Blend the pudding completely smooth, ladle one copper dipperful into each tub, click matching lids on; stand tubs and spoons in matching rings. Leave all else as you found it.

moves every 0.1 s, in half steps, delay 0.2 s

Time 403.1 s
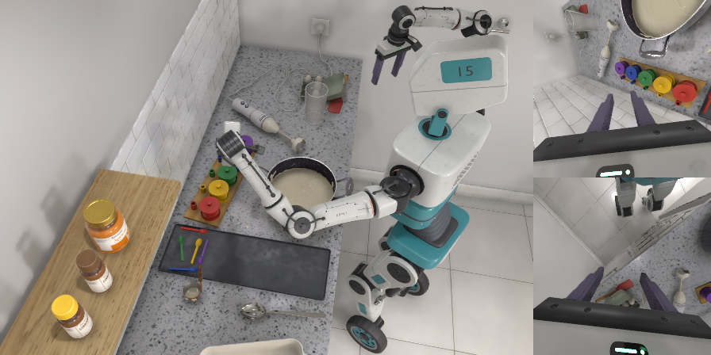C551 R610786603496600506414499450085e684737615 L469783511492573568501568427040e523785437

L483546444493472479500e516502464
L483546444493472479500
L484546447493470479487
L484546447493470479500
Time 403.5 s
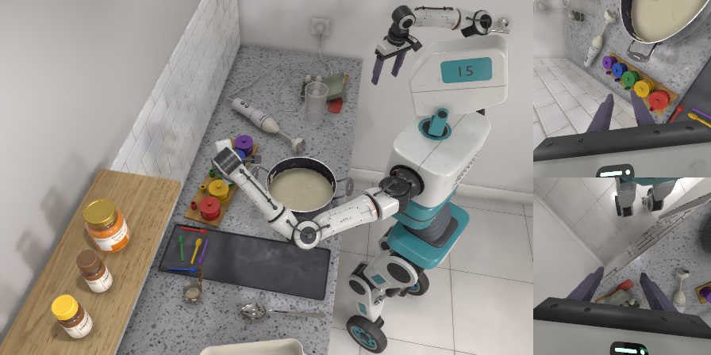C551 R610786603496600506414500450085e684737615 L466793499490577563528563427040e526786429

L484546447495470479500
L486544451495470479500
L487542453495470479500
L489542456495468481500
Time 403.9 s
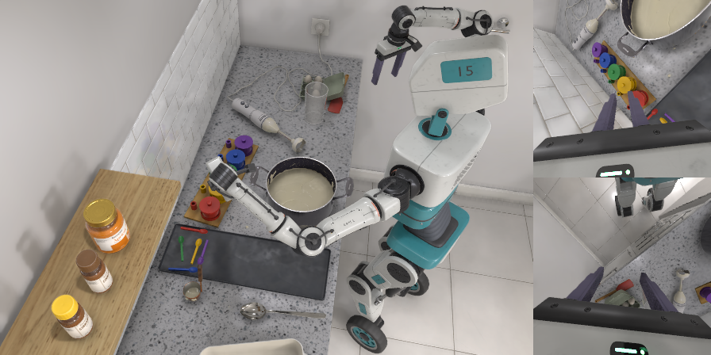C551 R610786603496600506414500450085e684737615 L462803488489581557554553435027e529787424

L491542456497468481500
L491540456497468483500
L489540456495468483500
L491540458495468481500
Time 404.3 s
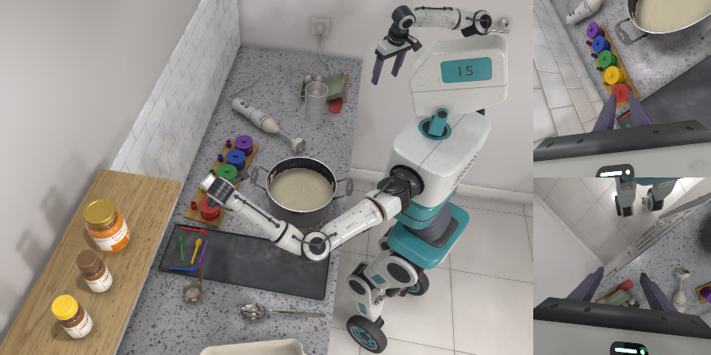C551 R610786603496600506414500450085e684737615 L460813478488584552575542449027e532787419

L491542458497468481500
L491540458497468483500
L491540458497466483500
L492540462497466483500
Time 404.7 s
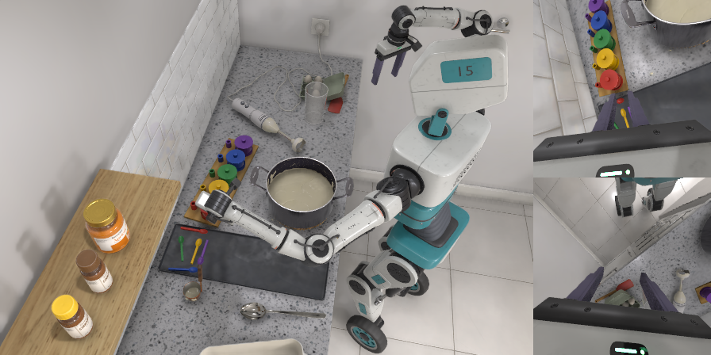C551 R610786603496600506414500450085e684737615 L458821469488588547590529468027e534787417

L491540466499466484500
L491540468501468484500
L491538468501468484500
L493540468499466484500
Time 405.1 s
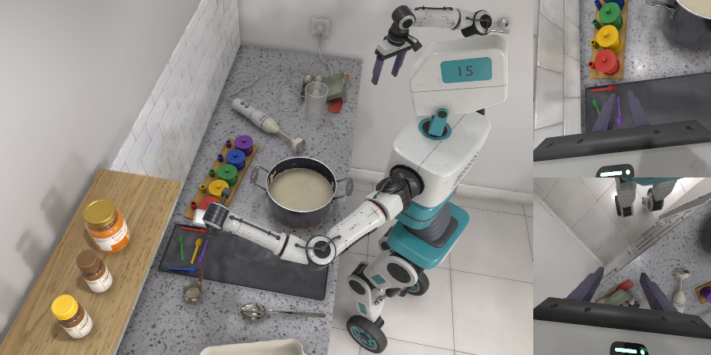C551 R610786603496600506414500450085e684737615 L456830461488590543598517493027e535788415

L493540468499466484500
L493536470498470486500
L494532475500472488500
L497524481499480492500
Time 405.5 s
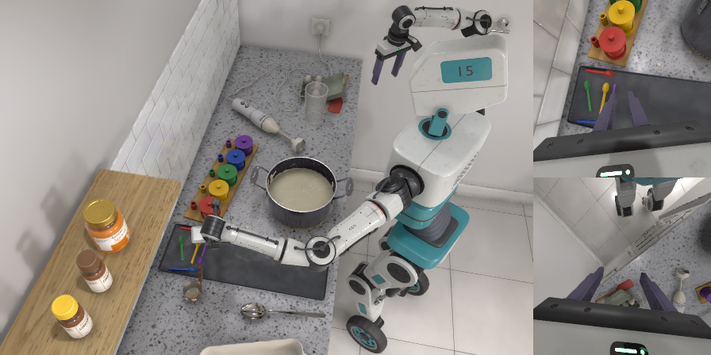C551 R610786603496600506414500450085e684737615 L454839454489591540598505517027e535789416

L498514488499488496500
hold
hold
hold
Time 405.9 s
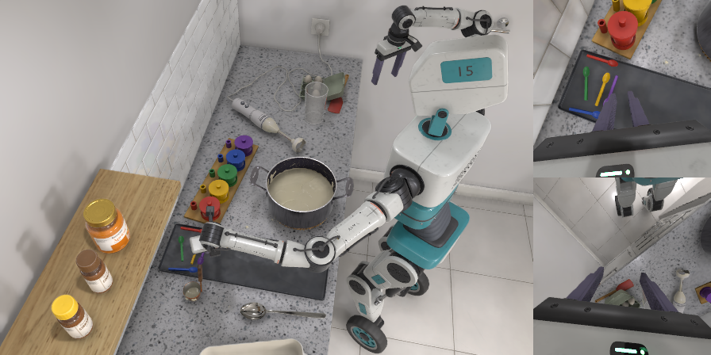C551 R610786603496600506414500450085e684737615 L454842452489592538596500527027e535789415

L488506502
L472514508498500498500
L461522514
L461528516496500499500
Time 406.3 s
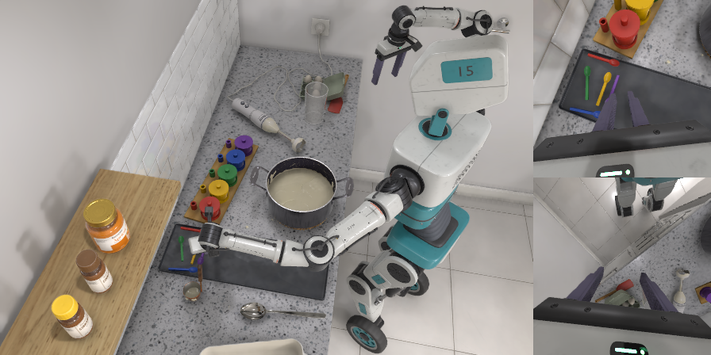C551 R610786603496600506414500450085e684737615 L451844452489592538596500527027e532791419

L474530510
L489528502
L498522498
L500514500
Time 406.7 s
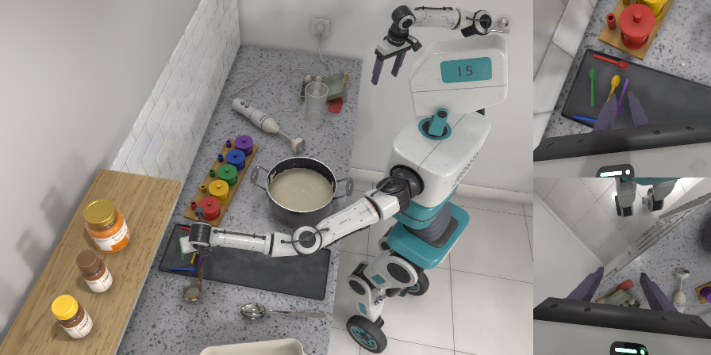C551 R610786603496600506414500450085e684737615 L445850454490593536596500527027e527794429

hold
hold
L502500500
L504502499
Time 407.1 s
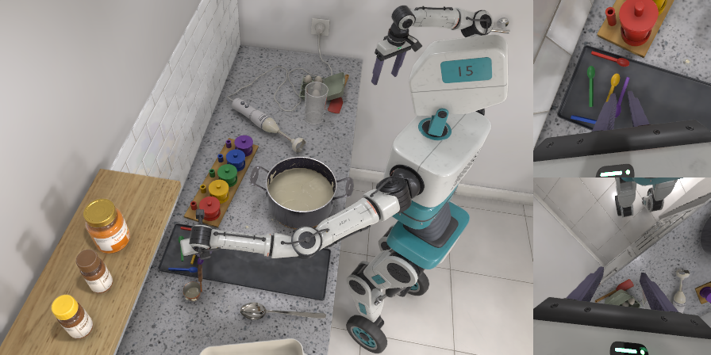C551 R610786603496600506414500450085e684737615 L445852454490593536596500527027e527794428

L506502499
L508500499
L506500499
hold
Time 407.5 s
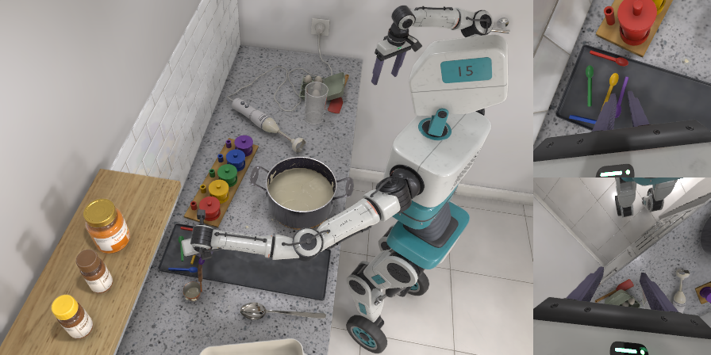C551 R610786603496600506414500450085e684737615 L447852454490593536596500527027e529795426

hold
L500500500500500500473
hold
hold
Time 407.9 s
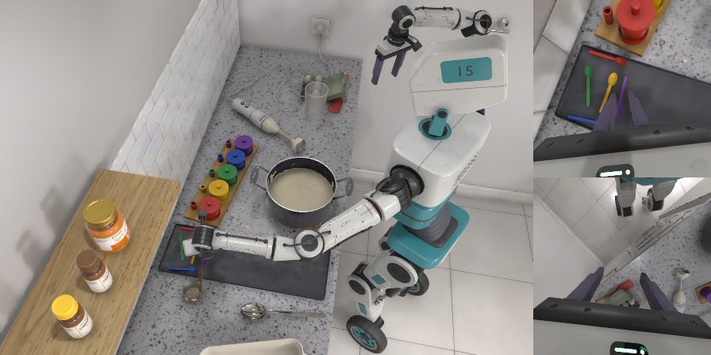C551 R610786603496600506414500450085e684737615 L447852454490593536596500527027e529795425

hold
hold
hold
hold
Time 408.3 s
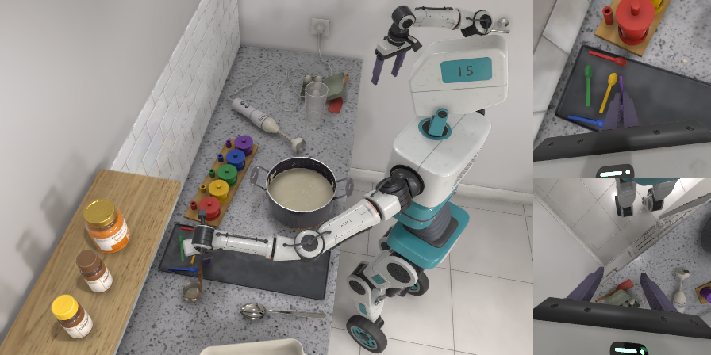C551 R610786603496600506414500450085e684737615 L447852454490593536596500527006e529794425

hold
L500488502
L501472508498502502500
L504448523493508507500
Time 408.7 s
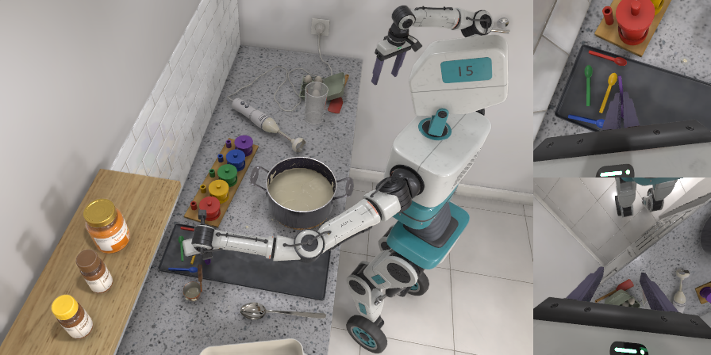C551 R610786603496600506414500450085e684737615 L447851454490593536596500527006e529794425

L510432538488512510500e504476487
L513426555484516512500
L514428565482520513500
L512440573481522515500
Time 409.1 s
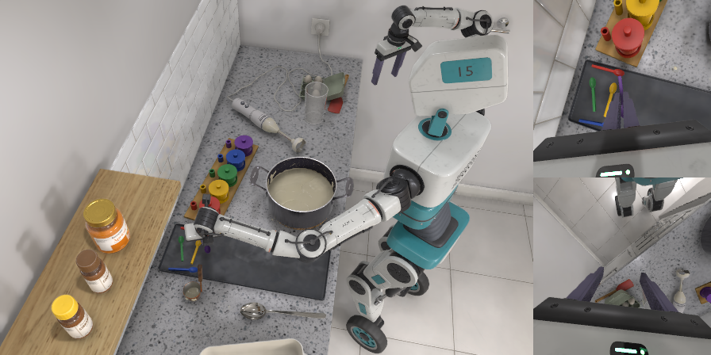C551 R610786603496600506414500450085e684737615 L449838462486595529598509519006e529790424

L512450577481522517500
L511460581479524517500
L511464583479526515500
L509468584479526515500
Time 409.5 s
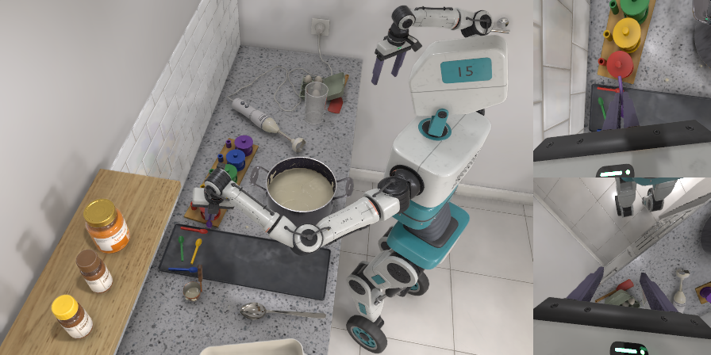C551 R610786603496600506414500450085e684737615 L451826478478596517597523500006e526789430

L509472582481526515500
L509478579481526515500
L508486574481526515500
L504490574481528515500
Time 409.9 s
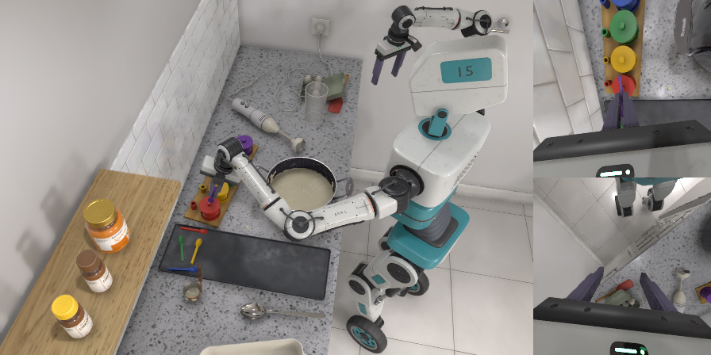C551 R610786603496600506414500450085e684737615 L454820496469595508592532477006e521788442

L505494572481528515500
L505494572481528515500e490490549
L505494570481528517500
L505494570481528517500
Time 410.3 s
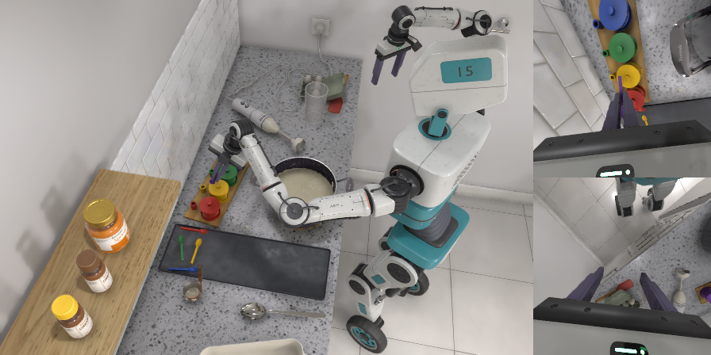C551 R610786603496600506414500450085e684737615 L455818512459591502580537453006e519787453

L505496572481528515500
L505496572481526515500
L505498568483526516500
L504502563483528516500
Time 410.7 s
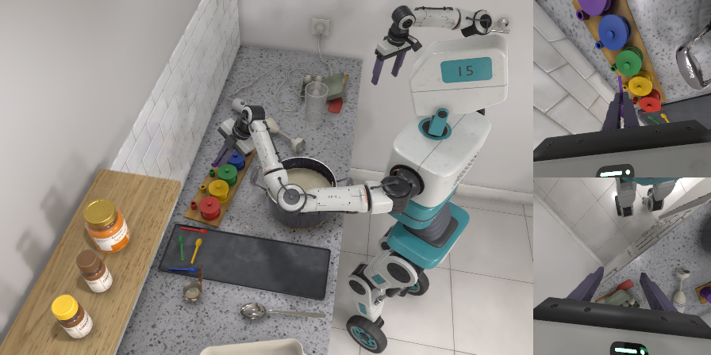C551 R610786603496600506414500450085e684737615 L456817528449586499564537432006e518786464

L502504561483528516500
L503506559483528516500
L504506559481530515500e503496533
L504508561481530515500e503492533
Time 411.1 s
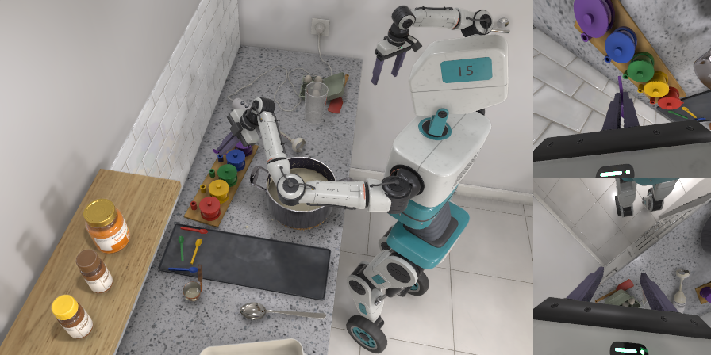C551 R610786603496600506414500450085e684737615 L457818541439579500544534416006e518787473

Re498506500 L502506561483528516500e505498533
L503506559483528516500
L505508558483528516500
L505512558483528516500
